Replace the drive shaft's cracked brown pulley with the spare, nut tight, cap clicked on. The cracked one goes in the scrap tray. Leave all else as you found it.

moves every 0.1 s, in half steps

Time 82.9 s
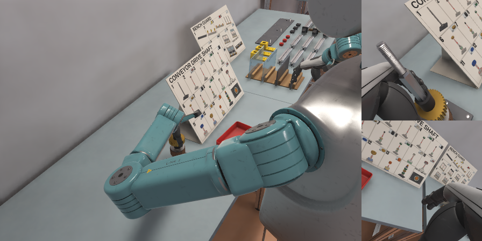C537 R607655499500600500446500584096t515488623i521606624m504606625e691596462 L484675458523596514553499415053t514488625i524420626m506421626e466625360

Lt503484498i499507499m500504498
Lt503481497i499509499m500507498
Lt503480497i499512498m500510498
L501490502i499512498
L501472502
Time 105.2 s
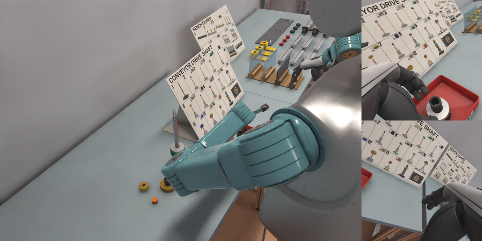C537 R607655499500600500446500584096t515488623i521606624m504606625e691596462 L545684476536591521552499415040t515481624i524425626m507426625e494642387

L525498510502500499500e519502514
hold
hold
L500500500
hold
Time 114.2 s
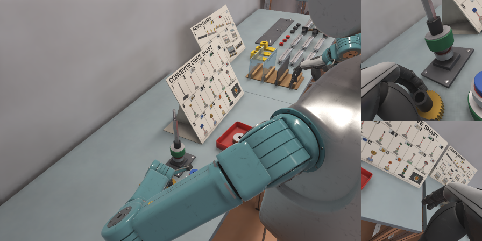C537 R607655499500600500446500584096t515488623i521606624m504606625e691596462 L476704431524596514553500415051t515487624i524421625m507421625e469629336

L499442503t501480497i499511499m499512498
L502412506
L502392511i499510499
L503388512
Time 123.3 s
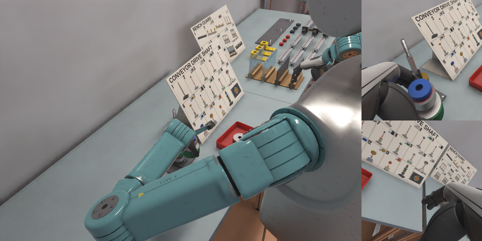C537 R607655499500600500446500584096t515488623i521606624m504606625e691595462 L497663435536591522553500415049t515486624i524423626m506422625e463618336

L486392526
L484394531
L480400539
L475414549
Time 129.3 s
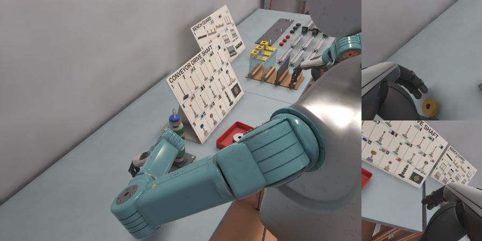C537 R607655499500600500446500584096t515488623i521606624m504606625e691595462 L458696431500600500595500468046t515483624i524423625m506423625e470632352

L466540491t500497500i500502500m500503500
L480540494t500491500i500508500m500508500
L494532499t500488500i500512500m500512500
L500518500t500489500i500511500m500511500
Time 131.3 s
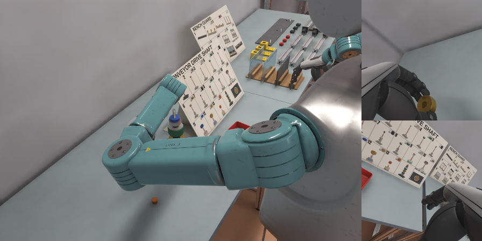C537 R607655499500600500446500584096t515488623i521606624m504606625e691596462 L460659435500600501596500526027t515473624i524432625m506432625e465615370

L512430511497454499500e491368560
L523418521499448498500e510370565
L532408532500442500500e533370578
L545414545500444500500e553386583
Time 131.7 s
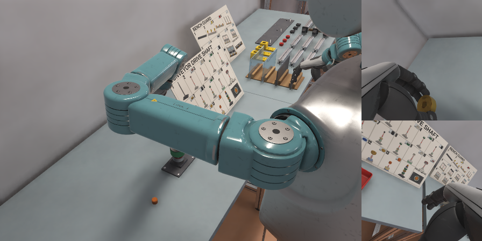C537 R607655499500600500446500584096t515488623i521606624m504606625e691596462 L465641440500600500579500561027t515473624i524432625m506432625e467588385

L559436555500452500500e567422586
L570470565499460498500e580452589
L577500572499466498500e593476590
L567510564500476500500e585494574
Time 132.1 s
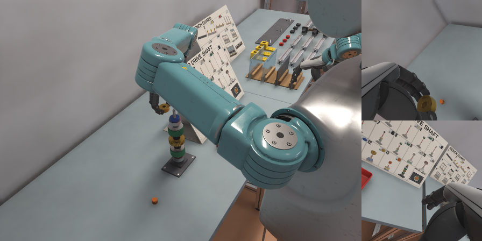C537 R607655499500600500446500584096t515488623i521606624m504606625e691596462 L480637454500600499559500581027t515473624i524432625m506432625e483576403

L551510546501486502500e564506552
L528506525503492501500e533508526
L510502508502498499500e511504510
Le501498502
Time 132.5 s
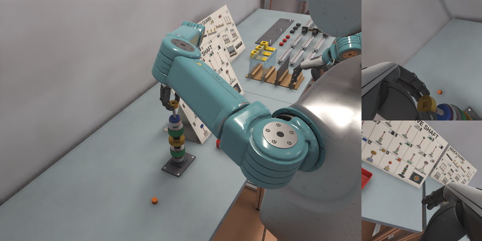C537 R607655499500600500446500584096t515488623i521606624m504606625e691595462 L485638458500600500555500584027t515473624i524432625m506432625e492577410

hold
hold
L499508503497500499500
L498518504493500500500
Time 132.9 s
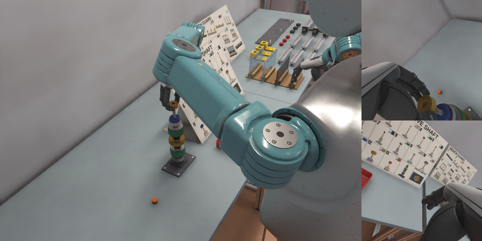C537 R607655499500600500446500584096t515488623i521606624m504606625e691595462 L485639459501600499555501583027t515473624i524432625m506432625e493578411

L499528503
L501534502
L500532500
L500526500
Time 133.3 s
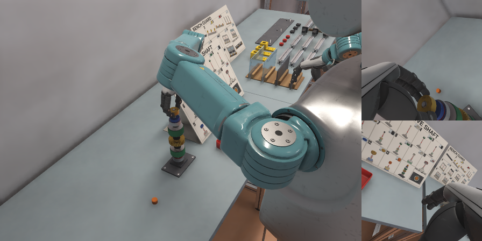C537 R607655499500600500446500584096t515488623i521606624m504606625e691595462 L485645459500600497555503583027t515473624i524432625m506432625e494582412

L500514500
hold
hold
L500502500504516500500t502478493i499511497m499513495
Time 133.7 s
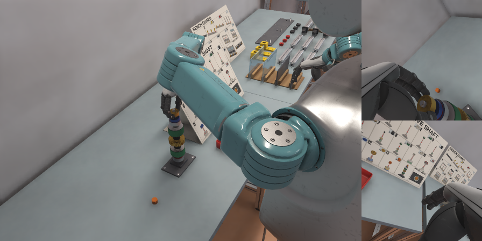C537 R607655499500600500446500584096t515488623i521606624m504606625e691595462 L485646459500600497556502583026t515473624i524432625m506432625e494583412

L501500497507536500500t502472490i498514496m499516494
L501500497504564500500t502471490
L500500500502588499500t502471489i498514495e460460464
L500500500500602500500t502470489
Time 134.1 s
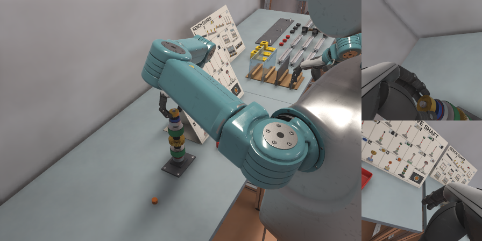C537 R607655499500600500446500584096t515488623i521606624m504606625e691596462 L485646459500600500590500544025t516473624i524433625m506433625e487577406

L500500500500610500500
L500500500500614500500t502472490i498513497e447466436
L500500500500614500500t501473491i498512497m500514495
L500500500500614500500t501475491i499511497m500512495e444482420
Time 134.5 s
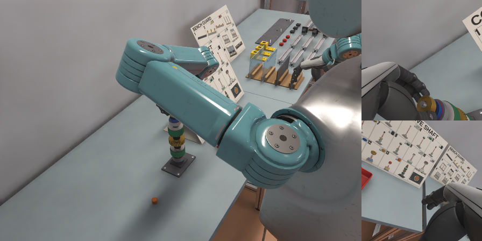C537 R607655499500600500446500584096t515488623i521606624m504606625e691596462 L486646459500600500593500463025t516473624i523433625m506433625e476570393

L498502501500614500500t501477493i499510497m500511496
L497502499499614498500t500480494i499508497m500510496e449502414
L497502499499610498500t500481495i499507498m500509497
L498502501502594499500t500482495e474502441
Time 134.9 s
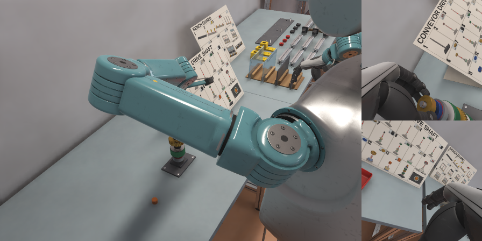C537 R607655499500600500446500584096t515488623i521606624m504606625e691595462 L486646458500600499537500407026t515474624i524433625m506432625e466570376

L498502501502578499500t501479494i499509498m500510497
L498502501499570498500t501477493i499510498m500512496e496492483
L497502502500566500500t501474491i498511497m500513495e492510488
L498502504502562499500e482546483
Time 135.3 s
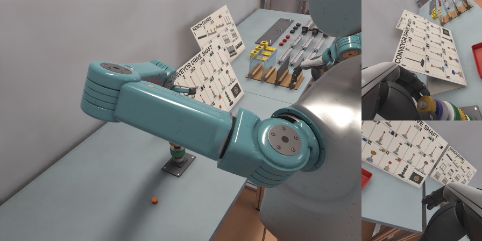C537 R607655499500600500446500584096t515488623i521606624m504606625e691595462 L486646458500600500487500401026t515474624i523434625m506433625e464570371

L498502504500560500500t501475492i499510497e480578487
L498502504500562500500t501476492m500511496e485586498
L498502504500574500500i499509497e494590509
L497502502499584498500t500478493m500510496e507582533
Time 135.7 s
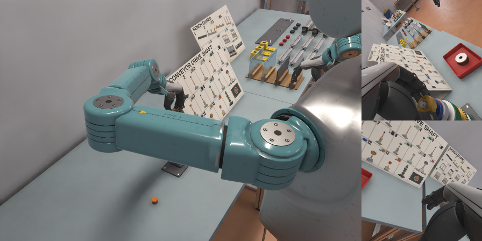C537 R607655499500600500446500584096t515488623i521606624m504606625e691595462 L485646458499600500441500419026t516474624i524434625m506433625e460586370

L497502502499592498500i499508498m500509497
L499502503497596499500m500510497
L499502503499588498500t499488497i499505499m500506498
L501502502499568498500t500499500i499501500m500501500
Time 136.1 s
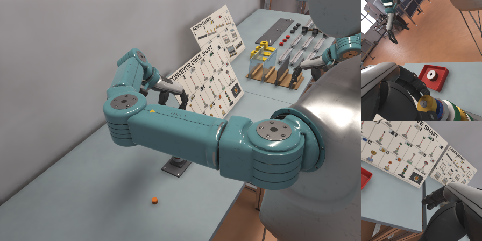C537 R607655499500600500446500584096t515488623i521606624m504606625e691596462 L485646458500600501404501471027t517474624i524433625m507432625e466595383

L501502502500542500500t500501500i499500500m499500500
L501502502498518501500t499502500i500499500m500499500
Li500498500m500498500
Lt499502500i500498500m500497500
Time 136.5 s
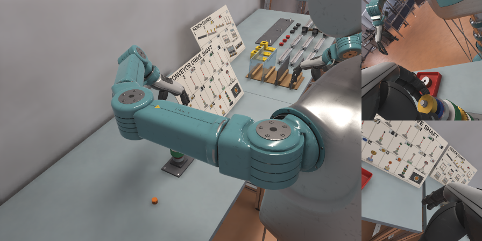C537 R607655499500600500446500584096t515488623i521606624m504606625e691596462 L485647459500600501401500483032t517477625i524431625m507431625e469596389

Lt499505500i500494500m500495500
Lt499505500i500496500
Lt499503500
Lt499500500m500499500
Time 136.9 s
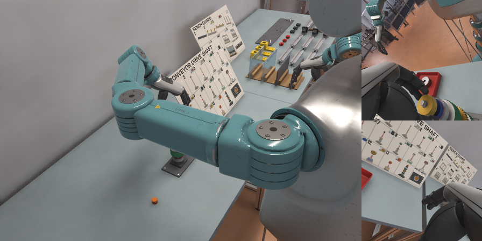C537 R607655499500600500446500584096t515488623i521606624m504606625e691595462 L485647459500600500401500483040t516481625i524426626m507426625e469596389

L500500500500494500500
L500500500500478500500
L499502498500454500500e473492453
L499502498500428500500
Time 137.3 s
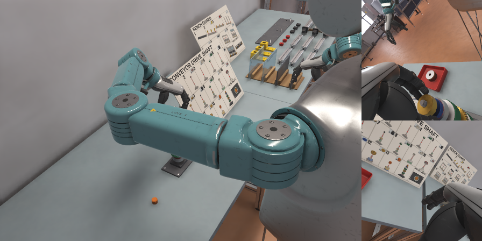C537 R607655499500600500446500584096t515488623i521606624m504606625e691595462 L485647459500600500406500467040t515481625i524426626m507426625e466595384

L500500500500412500500
L500498500502406499500e471470433
L500498500502408499500
L502498499502416499500e489452460
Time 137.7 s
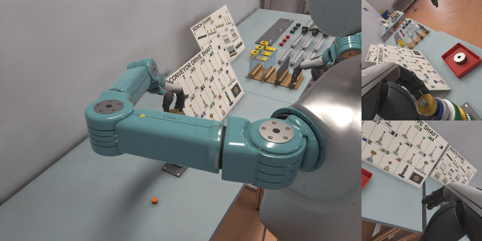C537 R607655499500600500446500584096t515488623i521606624m504606625e691595462 L485647459499600499452499412040t515481625i524426626m507426625e460589370

L502500499502424499500
L502498499502426499500
L503498501502424499500e505466504
L501500502502420499500
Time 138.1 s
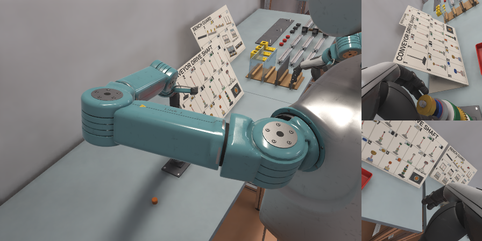C537 R607655499500600500446500584096t515488623i521606624m504606625e691595462 L486647458500600500505500400040t515481625i524426626m507426625e460581368

L499500503500416500500
L499500503500406500500
L499498503500394500500e528494570
L501498502500386500500
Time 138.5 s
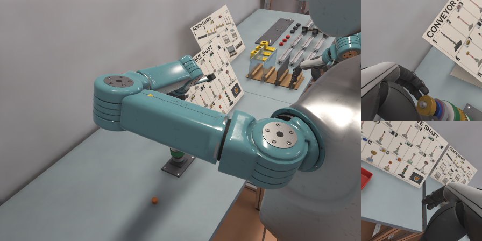C537 R607655499500600500446500584096t515488623i521606624m504606625e691595462 L485647459501600500569499428040t515481625i524426626m507426625e464580377

L500500500501384502500e548500590
L500500500501386502500
L500500500498386501500e557516582
L502502499497386499500e564508578
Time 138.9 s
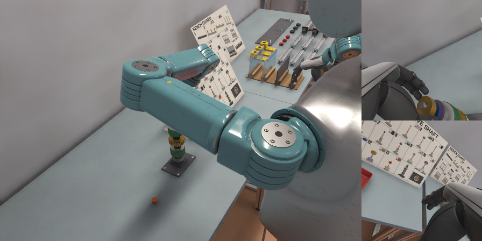C537 R607655499500600500446500584096t515488623i521606624m504606625e691596462 L485647459500600501600500502040t515481625i524426626m507426625e474582395

L502502499497386499500t500496500i500503500m500503500e571488571
L502498499500392500500t500494500i500506500m500505500
L502498499500402500500m500505500e555510548
L502502499499426498500t500495500i500505500m500505500e542510535
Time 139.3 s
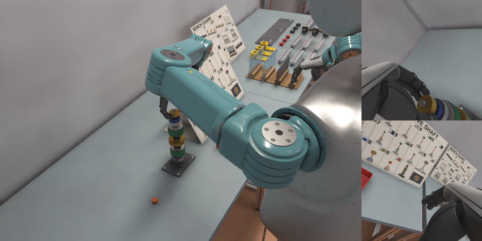C537 R607655499500600500446500584096t515488623i521606624m504606625e691595462 L485647458500600500576500565031t515476625i524431626m507430625e487582407

L501500502500454500500t500494499i499503499m500502499
L500500500500492500500t501483495i498508498m499508497
L502500499500526500500t503473490i498513496m499514494
L500500500500562500500t503472489i498514495m499515494e475470476
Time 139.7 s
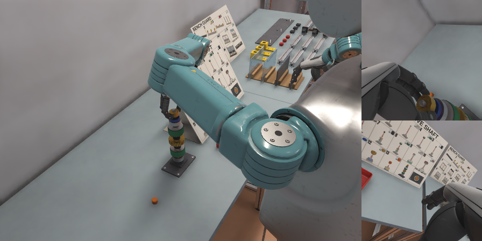C537 R607655499500600500446500584096t515488623i521606624m504606625e691596462 L485647459500600500573500569026t516473624i524433625m506432625e489582409

L500498500500588500500t502471489i498516495m500516494
L499498498500604500500
L499498498500610500500
L500498500500612500500m499514495
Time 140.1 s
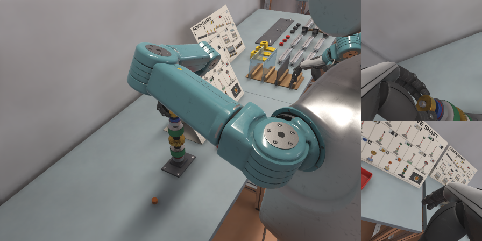C537 R607655499500600500446500584096t515488623i521606624m504606625e691595462 L485647459500600500600500510025t516473624i524434625m507432625e480575400

L500498500500614500500t501473490i499513496m499513495
L498498501500616500500t500476492i499512497m499512496e441492415
L498498501500614500500t500478493i499511497e445496410
L498500501502614499500t500479493i498510497m500511496e455502415
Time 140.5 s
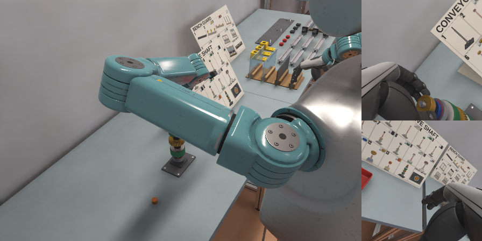C537 R607655499500600500446500584096t515488623i521606624m504606625e691595462 L486647458500600499566500425026t515473624i524434625m506432625e468573383

L498500501502612499500t500481494i498509497m500510496
L498498501502596499500t500482495i499508498m500509497
L498500501499580498500t501479494i499510498m499511496
L498500501499570498500t502473491i498513497m499514495e494498480
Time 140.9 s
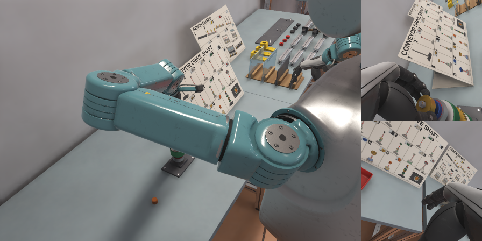C537 R607655499500600500446500584096t515488623i521606624m504606625e691596462 L486647458500600499505499400026t515474624i524434625m506432625e462574371

L497500502502568499500
L497500502503566501500t501475491i498511496m500512495e489546490
L497500502501566502500t501477493i499510497m500511496e487574494
L498500504500570500500t500479494i499509498m500509497e495582510
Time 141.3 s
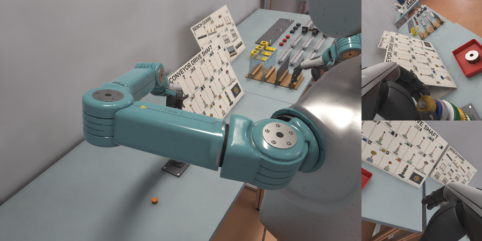C537 R607655499500600500446500584096t515488623i521606624m504606625e691596462 L486647458500600500458500409026t516474624i524434625m506433625e460582369

L497500502500582500500e505582530
L498500501500594500500t499481495i499508498m500508497
L498502501500600500500t498484496i499507498m500507498
L499502503498598501500t498488497i499505498m500505498
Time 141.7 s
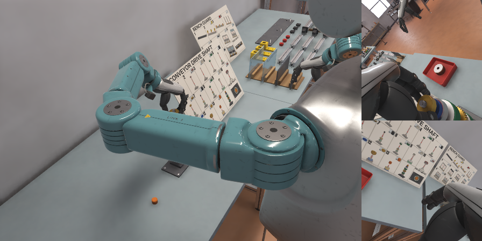C537 R607655499500600500446500584096t515488623i521606624m504606625e691596462 L485647458500600501411500455026t516474624i524434626m506432625e463595378

L499500503497580499500t499495499i499502499m500502499
L501500502497556499500t500501500i499500500m499500500
L501500502500530500500i500499500m500499500
Lt499501500i500499500m500498500
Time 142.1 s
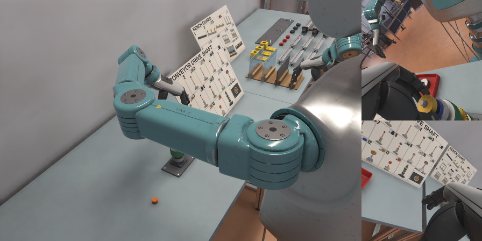C537 R607655499500600500446500584096t515488623i521606624m504606625e691596462 L485647459501600501401501488030t517476625i524431626m506431625e470596390

Lt499501500i500498500m500497500
Lt499504500i500494500m500495500
Lt498505499
hold
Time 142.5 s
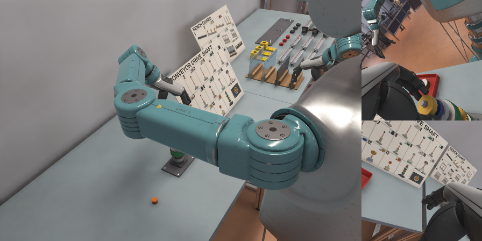C537 R607655499500600500446500584096t515488623i521606624m504606625e691596462 L485647459500600501401500489040t516481624i524426626m506426625e470596390

Lt499501500
L499502498
hold
hold
hold
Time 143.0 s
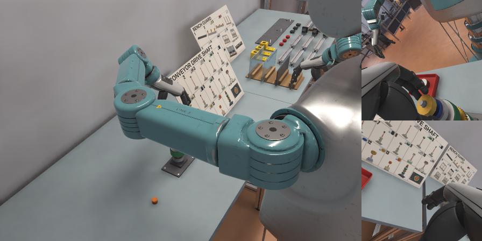C537 R607655499500600500446500584096t515488623i521606624m504606625e691596462 L485647459500600500401500488040t515481624i524425626m506426625e470596390

L500500500500484500500
L500500500500464500500e476494463
L499500498500436500500
L499500498500414500500
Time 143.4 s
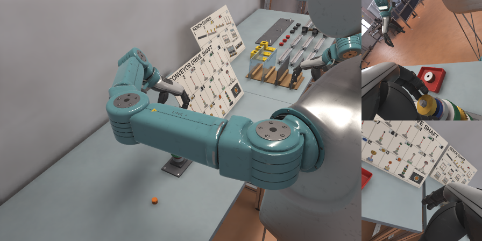C537 R607655499500600500446500584096t515488623i521606624m504606625e691596462 L485647459500600500407500464040t515481625i524425626m506426625e466596383

L499500498500406500500
L502498499502406499500e474464433
L503498501502412499500
L503498501502420499500
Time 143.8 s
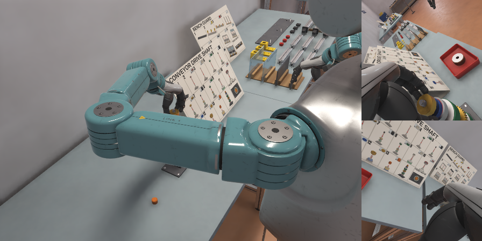C537 R607655499500600500446500584096t515488623i521606624m504606625e691595462 L485647458499600499450499413040t515481625i524425626m506426625e460590369

L500500500502424499500e496464483
L500498500502424499500
L502498499502422499500e503474505
L501500502502422499500
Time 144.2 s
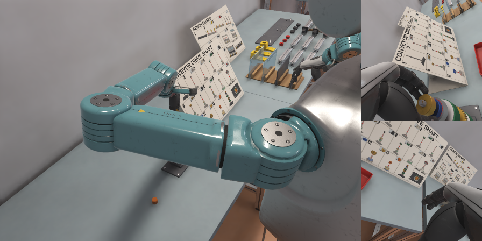C537 R607655499500600500446500584096t515488623i521606624m504606625e691596462 L485647458500600500503500400040t515481625i524425626m506426625e460583368

L499500503500412500500
L499500503500398500500e522494560
L501498502500388500500
L501498502500384500500
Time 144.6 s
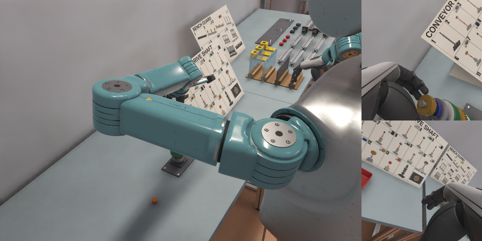C537 R607655499500600500446500584096t515488623i521606624m504606625e691595462 L485647458501600500567500426040t515481625i524425626m506426625e464582379

L500502500500384500500e552504593
L500502500498384501500
L502502499498384501500e563504583
L503502498497384499500e571480578
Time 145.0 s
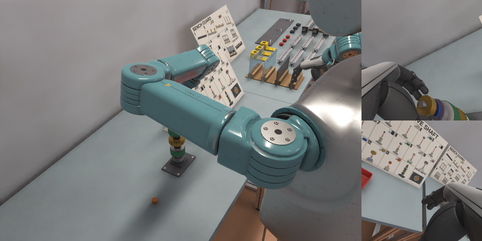C537 R607655499500600500446500584096t515488623i521606624m504606625e691595462 L485647459501600501600499491040t515481625i524425626m506426625e475584396

L500500500498388501500t500494500i500506500m500505500e572476568
L501496502500394500500
L502498499500412500500t500495500i500506500m500505500e548514541
L501500497500436500500t500495500i500505500m500504500e536506530
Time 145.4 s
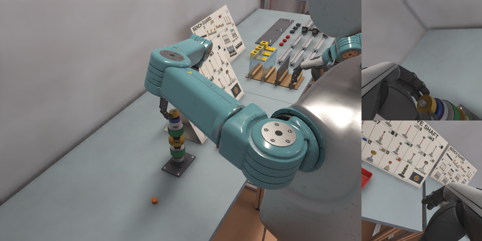C537 R607655499500600500446500584096t515488623i521606624m504606625e691595462 L485647459500600500572500569030t515476625i524431626m506431626e488582408

L500500500500472500500t501490497i499505498m500505498
L500502500500510500500t502478493i498510497m500509496
L500500500500546500500t503470489i498514495m500513494
L500500500500576500500t503472490
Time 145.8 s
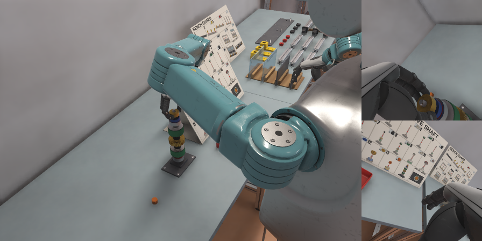C537 R607655499500600500446500584096t515488623i521606624m504606625e691596462 L486647459500600500573500568025t515473624i524433625m506433625e488581408

L497500499500596500500t503471490i498516496m500514495e459458458
L497498499500608500500
L498500501500612500500t503471489
L498500501500614500500t503473491i497513496m499511496
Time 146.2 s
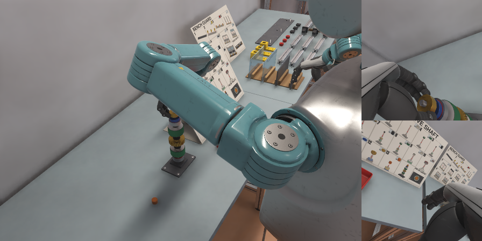C537 R607655499500600500446500584096t515488623i521606624m504606625e691596462 L485647458500600500600500500025t515473624i525434625m507433625e479574398

L498500501500616500500t502479494i498510497m499509497
L498500501500616500500t502483495i498508497m500507497
L500500500500614500500t502486496i499507498m500505498e448504412
L500500500500614500500t501487497i499506499
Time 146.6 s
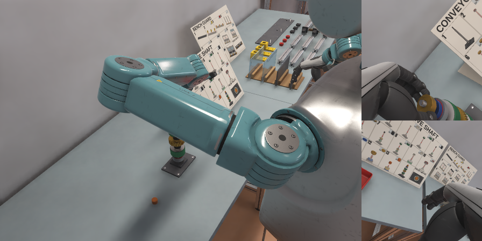C537 R607655499500600500446500584096t515488623i521606624m504606625e691596462 L485647458500600500566500425026t516474624i524433625m506433625e467573380

L501500502500606500500t501483496i499509498m500507498e472500435
L500500500501588497500t502474492i498514496m500512496
L500500500499574498500t503472490i498515495m500513495
L501502502500568500500t503474491
